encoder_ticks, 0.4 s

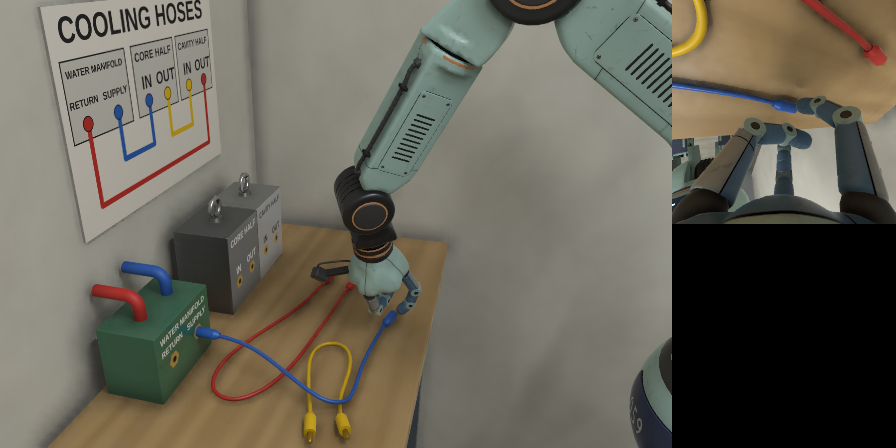R joints 16 39 107 -36 35 127, 407 -221 34, -15 -35 -93, -34 -86 38, 33, tips 0 23 116, 21 13 146, -22 13 146. Torso joints 280. Base. Camera 401 604 565, 10 -90 -41, -99 -11 0
2228,2489,3265,1636,2450,3495,33,0,23,116,21,13,146,-22,13,146,280,0,0,2048

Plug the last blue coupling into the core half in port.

2227,2522,3256,1615,2431,3523,33,0,23,116,21,13,146,-22,13,147,280,0,0,2048
